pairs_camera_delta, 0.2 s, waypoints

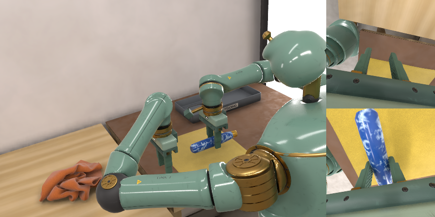R 179 117 1330, 11 88 46, -43 -38 82, 35. L 6 177 1177, 10 88 47, -43 -39 81, 40. Base. Camera 1653, -10 -88 -46

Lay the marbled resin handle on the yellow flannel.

R: position x=-10 y=+14 z=-7 rotation rx=+0.0 ry=-0.2 rz=+0.4 grip=-10 | L: position x=+0 y=+0 z=+0 | base forward=+0 left=+0 turn_left=+0.0
